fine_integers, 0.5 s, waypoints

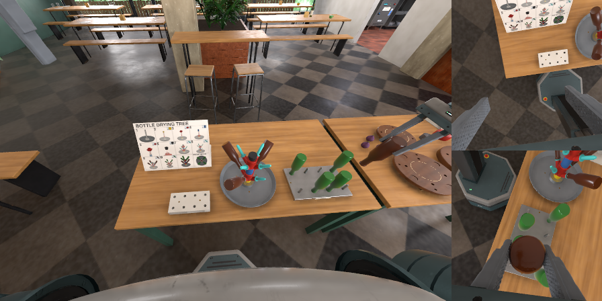R 455 -642 401, 3 42 -91, 98 16 10, 52. L 447 356 724, 0 0 -100, 0 -100 0, 128. Base. Camera 131 -8 818, 64 -4 -77, -7 -100 0
45501,-64169,40090,-18153,-21843,-5090,5159,44732,35641,72353,-31411,-17,39,12800,0,0,0

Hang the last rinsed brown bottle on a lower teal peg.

43590,-50329,39848,-12171,-26220,-7549,3851,44709,35649,72361,-31424,-15,25,12800,-3,0,0
